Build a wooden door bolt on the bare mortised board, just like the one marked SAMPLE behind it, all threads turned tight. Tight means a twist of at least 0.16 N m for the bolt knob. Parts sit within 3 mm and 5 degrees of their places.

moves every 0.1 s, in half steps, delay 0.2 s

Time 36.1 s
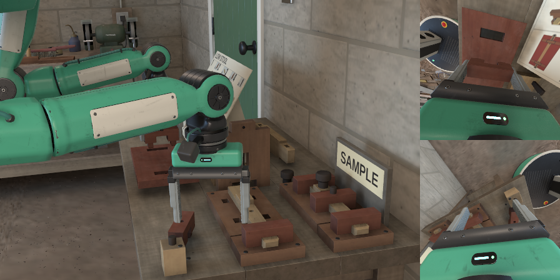C517 R495596442501600500401501516102e416541395 L468599570500600501597499524091e376556555

R482494490 L524500396497500500500e525504493
L526500398e531506498
L527500396e534506482
L526498398e539506483
L524498396e543506482
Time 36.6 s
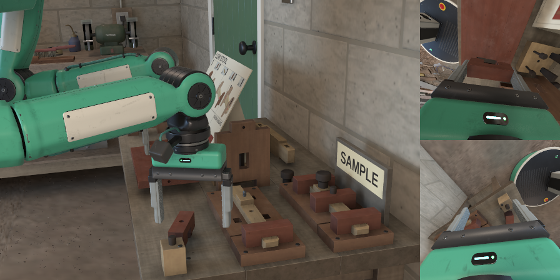C517 R491594439500600500402500522102e412541392 L474600545500600501597500524091e380557554

L527498399e552506489
L542502406e567508487
L561506421e586506493
L582508449e601504500
L597510474e606498497
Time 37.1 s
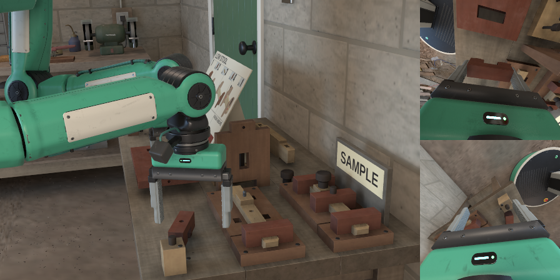C517 R491594439500600500402500522102e412541392 L485600517500600501597500524091e398559549

L603516492e601492490
L599518496498502499500e593486488
L584520501e580486493
R497498500 L565522504498504499500
L536524505
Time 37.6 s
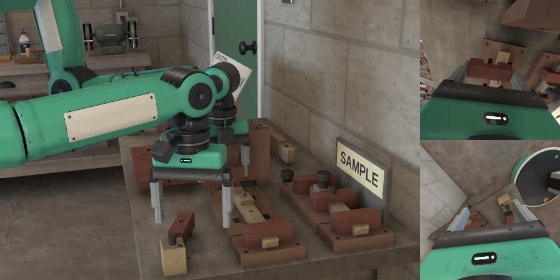C517 R491595439500600500402500522102e412541392 L508604512500600501597500523091e419558548

L511522502
L499514502
hold
hold
hold
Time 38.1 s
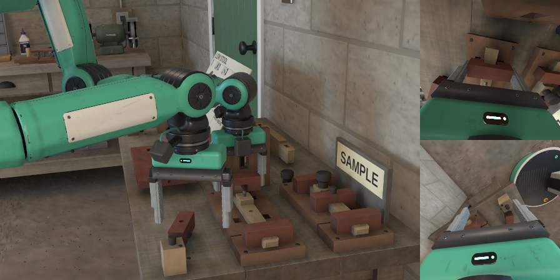C517 R491594439500600500402500522102e411541392 L515610513500600500598500522091e427556547

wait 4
L497498503
R499498504
L499498504
hold
hold
hold
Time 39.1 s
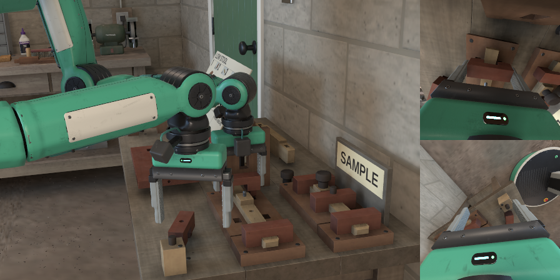C517 R491595439500600500402500522102e412541392 L515610513500600500598500522091e427556547

L497502500503500500500
L497506497504502501500
L497508497
L498506499
L499506502
L499506502
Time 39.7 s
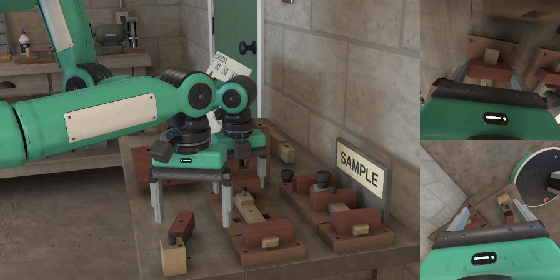C517 R491595439500600500402500522102e412541392 L515611513499600502598500521091e427556547

hold
hold
hold
L499504502
L499510502
L499512502
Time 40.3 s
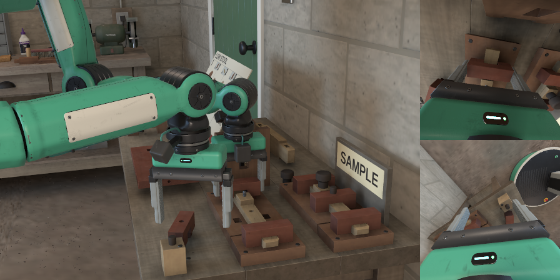C517 R491595439500600500402500522102e412541392 L515612513499600502598500521091e428556547

L499512502
hold
L497502503500500500511
hold
L499500502
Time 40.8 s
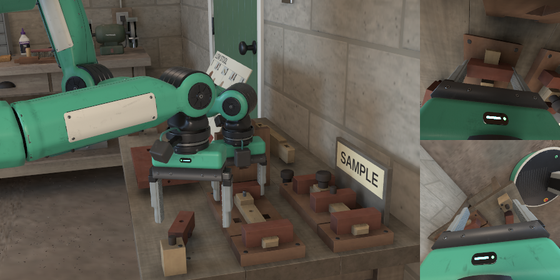C517 R491594439500600500402500522102e412541392 L515615513500600502598500521093e427556547

hold
hold
hold
R492504527500500500460 L499482502
R487510555500500500460 L499464502
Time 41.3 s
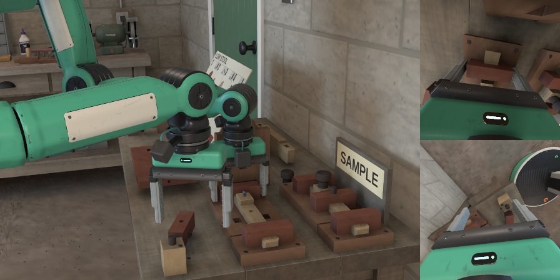C517 R491594440500600500402500522102e412541392 L515615513499600502598500521102e428556547

R480516581500500500460 L499446502
R477518594498500499479 L499432504500506500500
R474522602 L508414512499534502500e529496525
R476522601 L517402520496566505460e551492548
R479518591 L523394525493582508460e565486557
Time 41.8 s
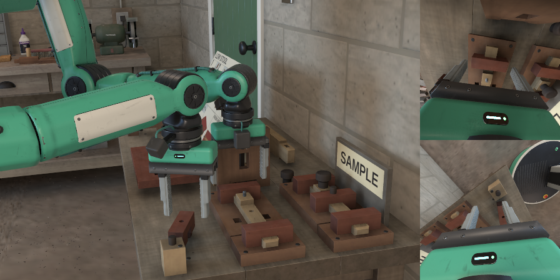C517 R486599460500600499402500521056e413546404 L515600513500600502599500511102e429556548

R484516573 L523394525492588506460e572480557
R490520539 L524406527490590505477
R495522512 L523424528490588505500
R497514500 L523448525489590504500
R497504500 L521472521490590502500
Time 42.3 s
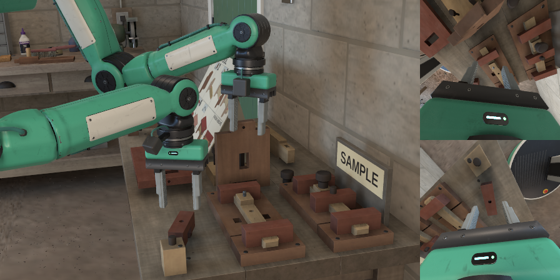C517 R483604475500600499402500521056e414549414 L521577520496600498583502444056e442552561

L520488523489588501500
L520492526487588499500e544468562
L521494524486590498500e555452586
L521494524486590498500e559442591
L522498527484588500500e546448569
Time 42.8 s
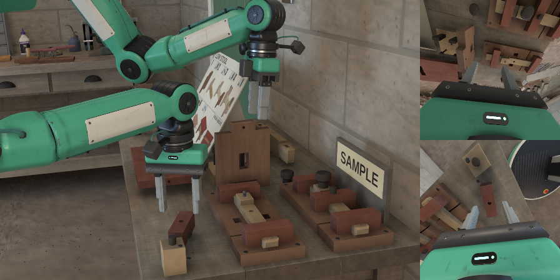C517 R483606475500600499402500521056e414550414 L528572526491599493507493400056e458542581

L520502526483586498500
L520504523483588496500
L520504523483588496500
L521504524481588494500
L520504526480586493500
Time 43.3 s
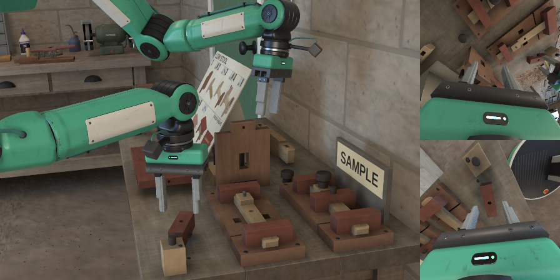C517 R483606475500600499402500521056e414550414 L534573533485598488433481428056e466532595

L520504526478586492500
L521504524479586490500
L520508523479588490500
L520510523477588490500
L520518526475586489500
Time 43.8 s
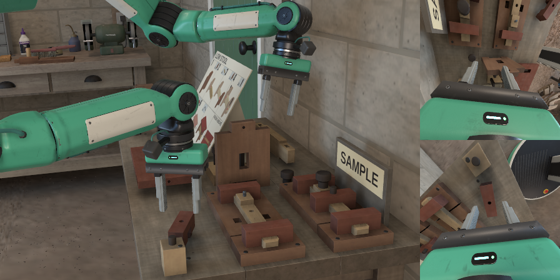C517 R483606475500600499402500521056e414550414 L540574539481597484402479493056e470526599

L520524523476582487500
L515542519478572489500
L514558515482560490500
L506582511488540492500e504516461
L505596507494522495500e501522450
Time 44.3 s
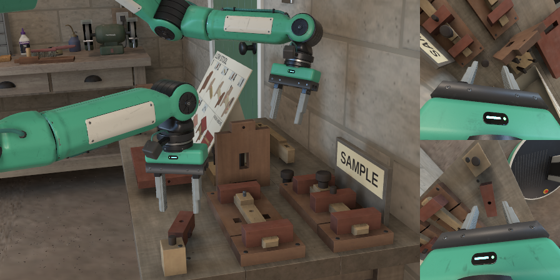C517 R483606475500600499402500521056e414550414 L546585546475595479426496567056e475522598

L499594502497512497500
L499576502498508499500
L497552500500504497500
L497532500
L496514499
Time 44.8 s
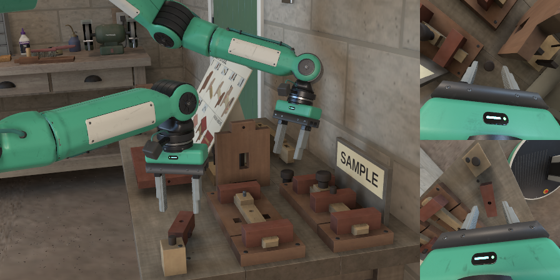C517 R483606475500600499402500521056e414550414 L547605547474594478435499576056e475525589

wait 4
R498498499
hold
R500498497
L497496497
hold
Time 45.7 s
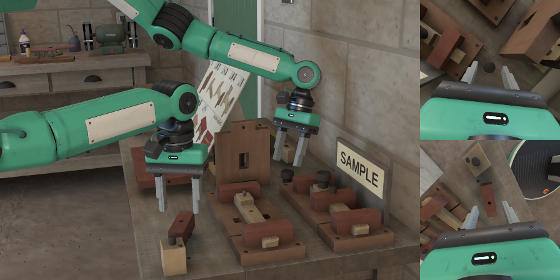C517 R483606475500600499402500521056e414550414 L546608547475595479435500576056e475526587

L498498499
L498498499
R497502497
R498514499
R499528502501500498500
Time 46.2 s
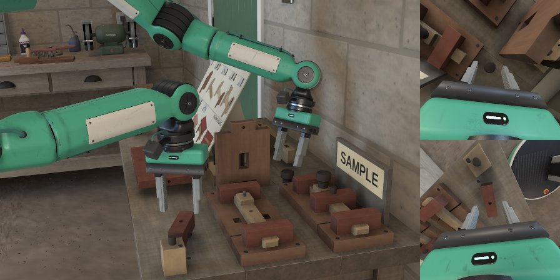C517 R483606475500600499402500521056e414550414 L547608547475595479435500576056e475526586

R499532502
R497528500
R498522499
R498518499
hold
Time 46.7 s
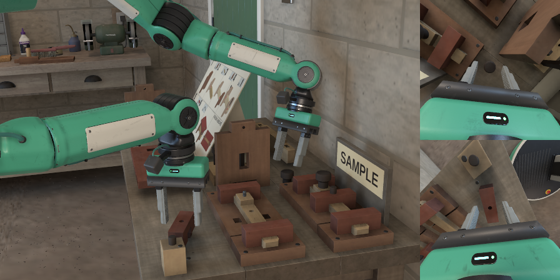C517 R483613475500600500402500521056e413550415 L547608547475595479435500576056e475526586

hold
hold
R498498499500500500460
R498498499500500500460
R498498499500500500460
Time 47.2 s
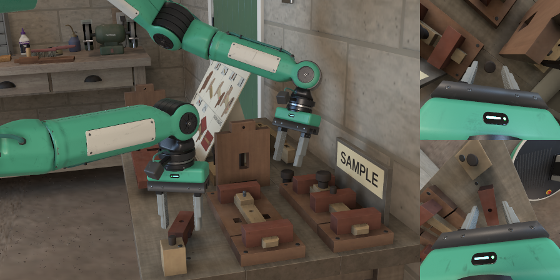C517 R483615475500600500402500521046e413551415 L547608547475595479435500576056e475526586

R498498499500500500471
hold
hold
R497498500
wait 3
R498482499
R502464501500496500500
R516450506500472500500
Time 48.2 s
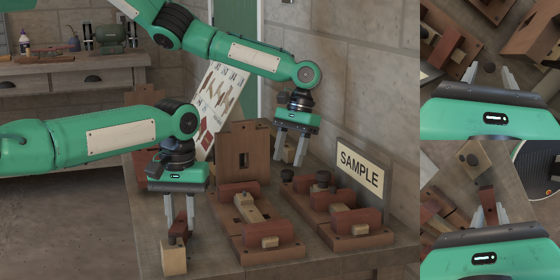C517 R483615475500600500402500521029e413551415 L547608547475595479435500576056e475526586

R531446514500446500500e573458474
R544456517500428500500e590448475
R549472516500420500500
R548480518500418500500
R550478519501418498500
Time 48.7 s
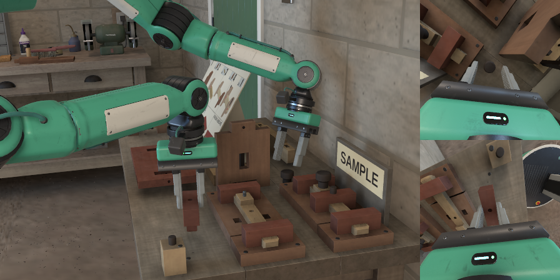C517 R491603478500600500402500480029e429542411 L547608547475595479435500576056e475526586

R548478521501418498500
R548480518498418499500
R550482519498418499500
R550480519501418498500
R550480519501418498500
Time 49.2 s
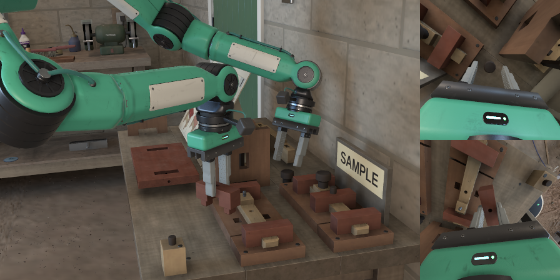C517 R505599483500600500442500418029e445531415 L547608547475595479435500576056e475526587

R548482518498420499500
R542494516498426499500
R534512513501438498500
R520536507501464498500
R507550501
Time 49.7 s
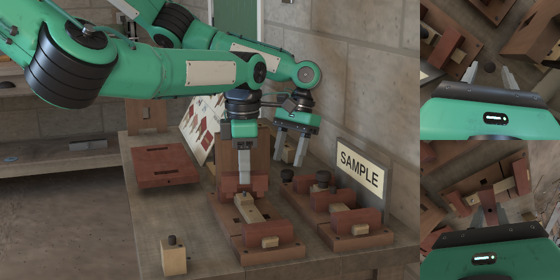C517 R518596488500600500510500400029e456521422 L547608547475595479435500576056e475526587

R498546499500498500500
R496530499
R496514499
hold
hold
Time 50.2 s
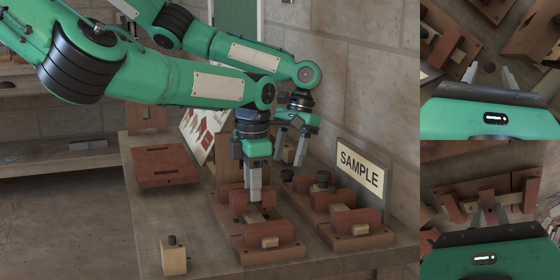C517 R519607489500600500520500402029e455524427 L547608547475595479435500576056e475526587

hold
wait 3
R497504497
R495510496
R495512496
R497508497
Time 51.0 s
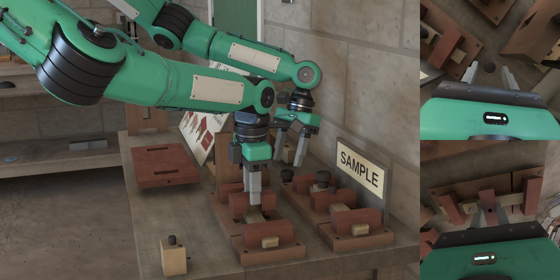C517 R519608488500600500520500402029e455524427 L547608547475595479435500576056e475526587

R498504499
hold
hold
hold
R498502499
R498508499
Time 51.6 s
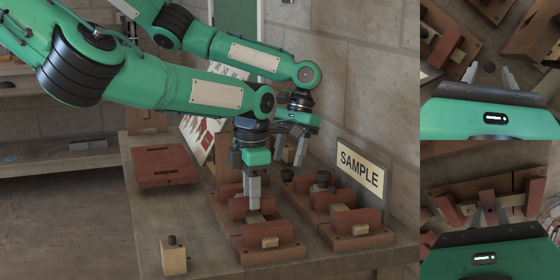C517 R519610488500600500520500402029e454524428 L547608547475595479435500576056e475526587

R498512499500500497500
R498512499
hold
R498502499500500500510
R497500497500500500506
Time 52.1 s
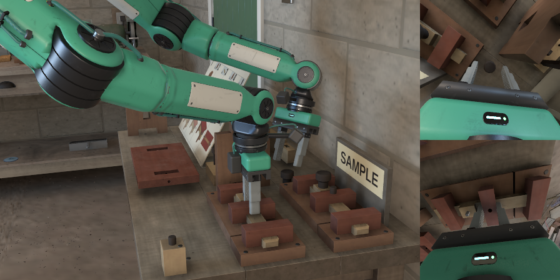C517 R519613488500600500520500402029e454525429 L547608547475595479435500576056e475526587

hold
hold
hold
hold
hold
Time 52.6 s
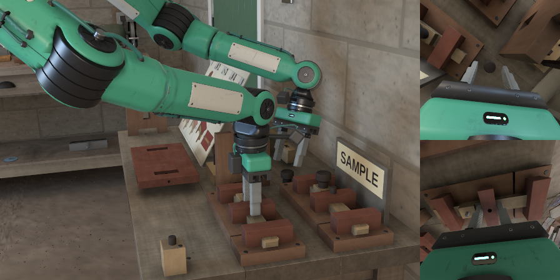C517 R519613488500600500520500402035e454525430 L547608547475595479435500576056e475526587

hold
R498498499
R498496499
R498482499
R495464496
R479452482500498500500
R462450464500494500500
R445464447500490500500
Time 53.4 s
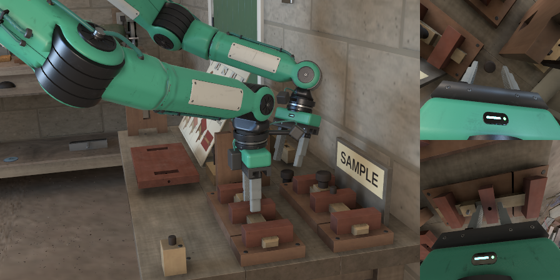C517 R519608488500600500520500402035e454524424 L547608547475594479435500576056e475526587

R433478436500488500500
R426488430500488500500
R426490430500488500500e452502415
R427490431499488502500
R427490434500488503500
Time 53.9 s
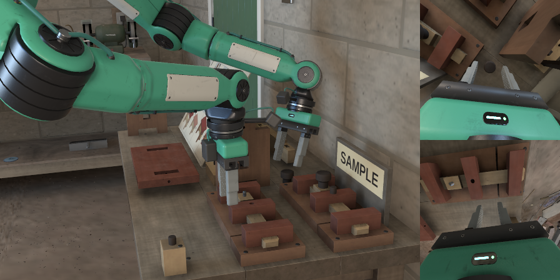C517 R503601473501600500529500404035e444523400 L547608547475594479435500576056e475526587

R430490434502488501500
R432492438500490500500
R441492446499490502500
R455494458499492502500
R474506475
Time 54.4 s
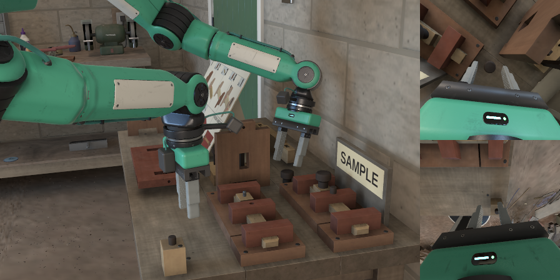C517 R485599456501600500539500408035e431520382 L547608547475595479435500576056e475526587

R489518491
R497516500
hold
hold
hold
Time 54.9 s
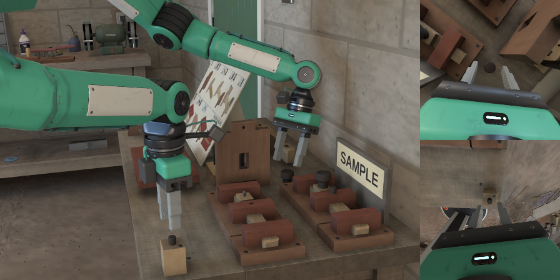C517 R481601452500600500541500409035e429520379 L547608547475595479435500576056e475526586

hold
hold
hold
R499498502
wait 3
R497516500
R497534500
R497536500
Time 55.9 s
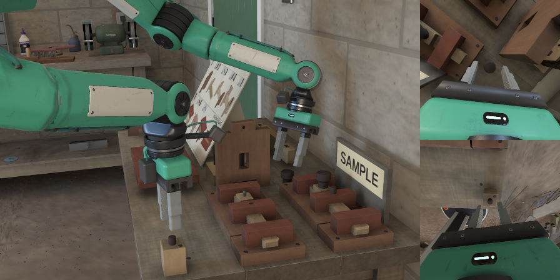C517 R481601452500600500541500409035e429521380 L547608547475595479435500576056e475526587

R498528499
R497524500
R497518500
R500510500
R500502500
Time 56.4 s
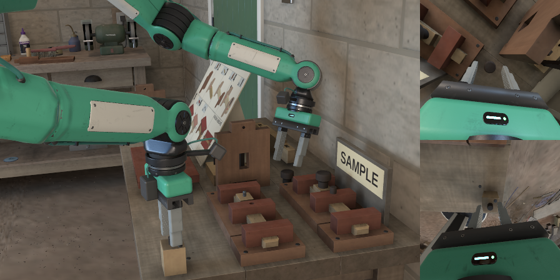C517 R480610452500600500541500409035e428524382 L547608547475595479435500576056e475526587

hold
R499498502501498498465
hold
R497498500500500500500
hold
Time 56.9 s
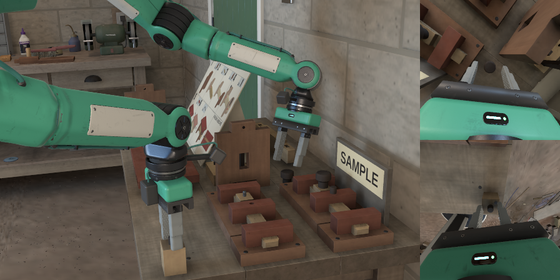C517 R481610452501600500542500409013e428524382 L547608547475595479435500576056e475526587

hold
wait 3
R497482500
R497464500
R498444499
R497432500
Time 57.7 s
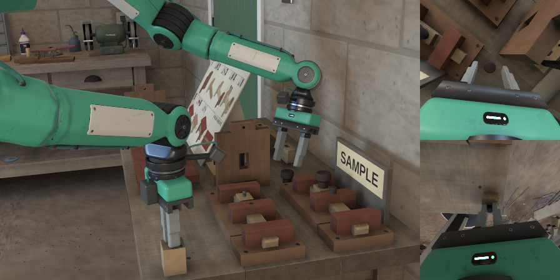C517 R481608452500600500542500409012e428523381 L547608547475595479435500576056e475526587

R497418500
R503416505
R530448529500496500500
R559484557500490500500
R574502573499488502500
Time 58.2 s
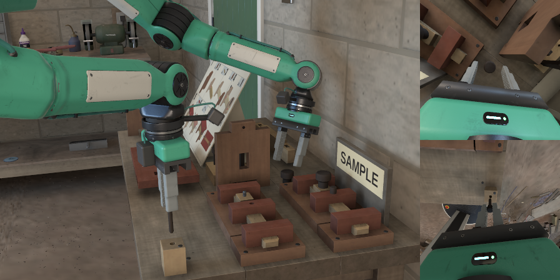C517 R482589453501600500542500409012e432517379 L546608547475595479435500576056e475526587

R579504577500488500500
R578504578500488497500
R575502576500488497500
R574502573500488497500
R573504572501490498500
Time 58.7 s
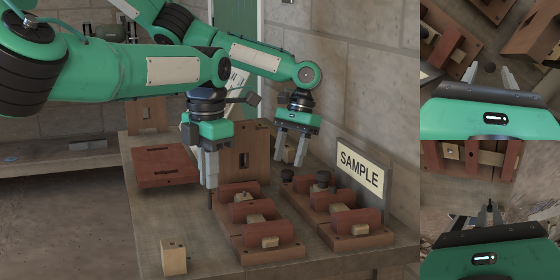C517 R502590472500600500552500414012e449519401 L547608547475595479435500576056e475526587

R564506564501492498500
R549508548501492498500
R526516525
R508520507
R498514496
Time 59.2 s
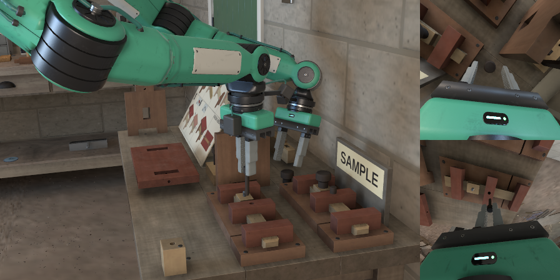C517 R519593488500600500559501419012e458517421 L547608547475594479435500576056e475526587

hold
hold
R497500500
hold
hold
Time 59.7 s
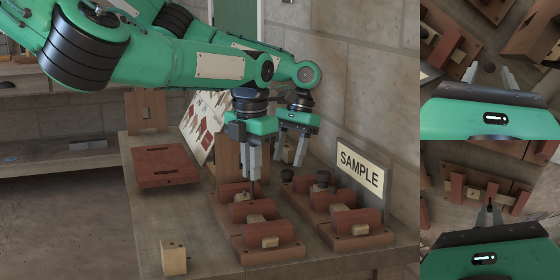C517 R519595488500600501559500419012e458518421 L547608547475595479435500576056e475526587

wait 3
R495496496
hold
R497498497
hold
hold
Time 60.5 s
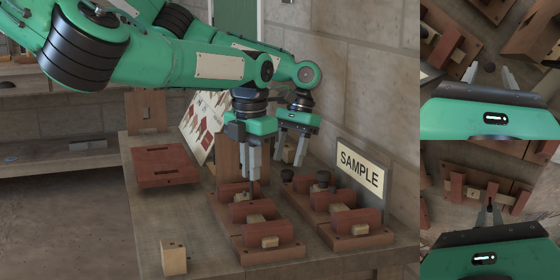C517 R519595488500600501559500419012e458518421 L547608547475595479435500576056e475526587

R498502499
R498508499499500502500
R498510499
R498508499
R497506500
R496504499
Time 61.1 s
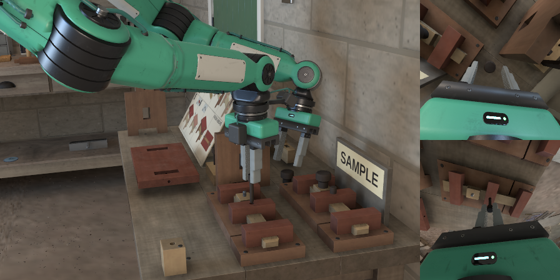C517 R519597488499600500559500419012e458518422 L547608547475595479435500576056e475526587

R497502497
hold
hold
hold
R497506500
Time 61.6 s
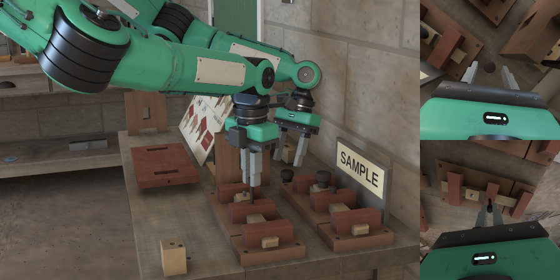C517 R519598488499600500559500419012e458519423 L547608547475595479435500576056e475526587

R497516500
R497522497
R498518499
R498510499
hold
R497498497
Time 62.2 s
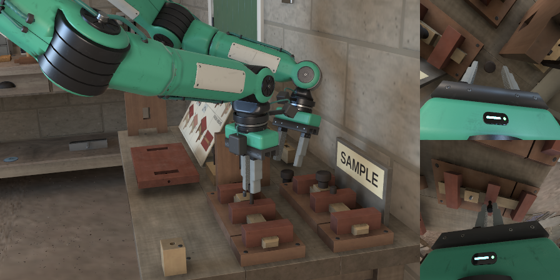C517 R519603488499600500559500419012e457520425 L547608547475595479435500576056e475526587

hold
hold
hold
R498506499
R498514499
R497518500
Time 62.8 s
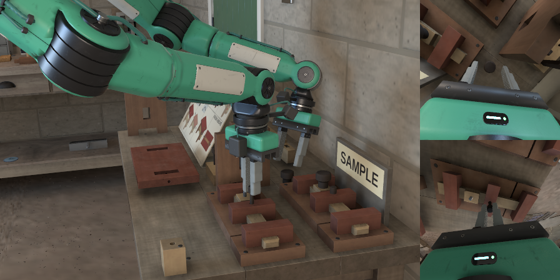C517 R519603488500600500559500419012e457520425 L547608547475595479435500576056e475526587

R497518500
R496518499
R497516497
hold
R498500499
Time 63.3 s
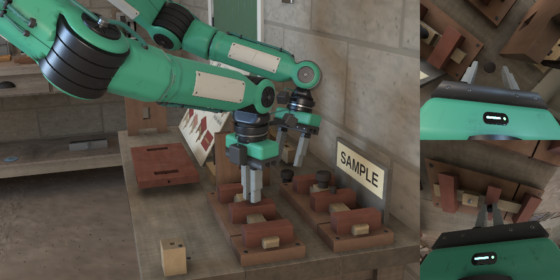C517 R519608488499600500559500419012e456522427 L547608547475595479435500576056e475526587

hold
hold
R497498497500500500515
hold
hold
hold
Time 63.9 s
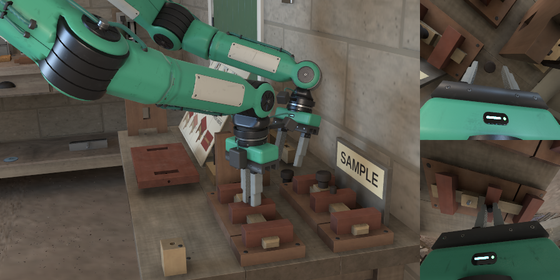C517 R519609488499600500559500419028e456522427 L547608547475595479435500576056e475526587

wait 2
R498482499 L497514500
R498464499 L497530500
R498444499 L496534499
R492438493 L497530497
R476448466 L497524500
